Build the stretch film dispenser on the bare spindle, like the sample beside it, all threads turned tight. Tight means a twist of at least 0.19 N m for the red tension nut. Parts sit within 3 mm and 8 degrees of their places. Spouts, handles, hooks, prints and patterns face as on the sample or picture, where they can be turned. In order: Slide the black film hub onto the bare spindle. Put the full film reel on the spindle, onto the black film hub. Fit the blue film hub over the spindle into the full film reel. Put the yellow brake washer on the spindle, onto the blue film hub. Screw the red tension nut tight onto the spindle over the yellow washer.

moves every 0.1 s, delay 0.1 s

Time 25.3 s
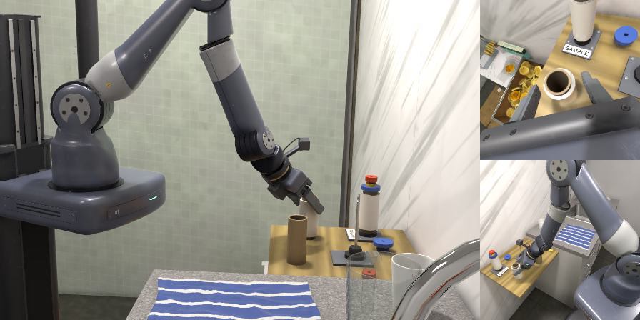C513 R544598578559571538555500416069e484477557

hold
hold
hold
hold
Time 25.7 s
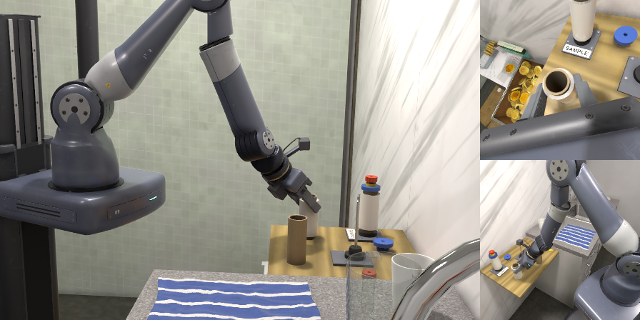C513 R544598578559571538555500416044e484476557

R499495499
R499488499
R498476498
R497464498
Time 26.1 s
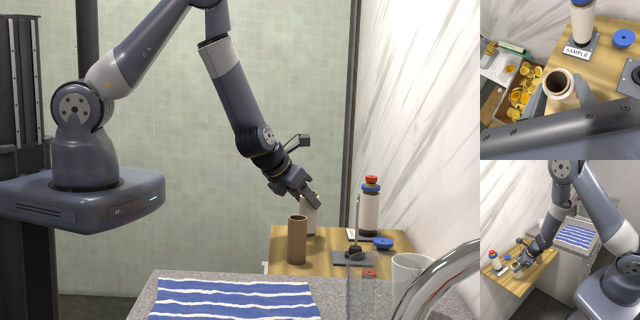C513 R544595578559571538555500416044e482475557

R498455495
R501451491
R506450485
R511454479500501499500
